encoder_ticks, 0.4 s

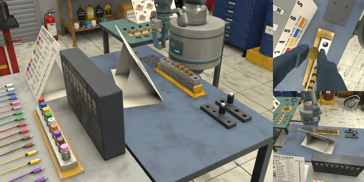R joints -27 21 132 0 28 -62, 374 177 170, -1 -1 -100, -100 0 1, 25. Torso joints 305. Base. Camera 1175 1394 726, -40 -77 -50, -88 47 -2
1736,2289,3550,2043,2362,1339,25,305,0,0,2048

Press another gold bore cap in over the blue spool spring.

1619,2327,3546,2067,2326,1433,0,305,0,0,2048
